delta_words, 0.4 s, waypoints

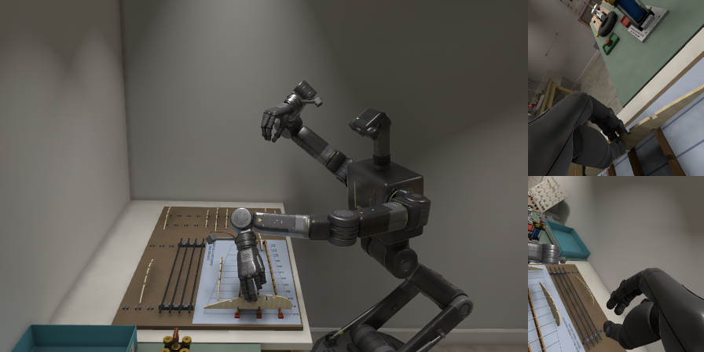R 40 375 1618, -27 94 -21, -73 -34 -59, 14, tips 15 32 125, 23 62 125, 7 61 125, -10 41 66, -22 40 59. L -9 746 1176, 25 97 -7, -3 8 100, 0, tips 15 -39 124, 24 -53 125, 6 -53 125, -10 -42 56, -22 -41 51. Base. Camera 820, 1 31 95, 100 -4 0

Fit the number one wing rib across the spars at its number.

R right 0 open 1t500500499i500500500m500501500r500500499l500500500 L left 1 down 10 tipright 1t502483493i498509496m499509496r500501500l501501501 B500500500
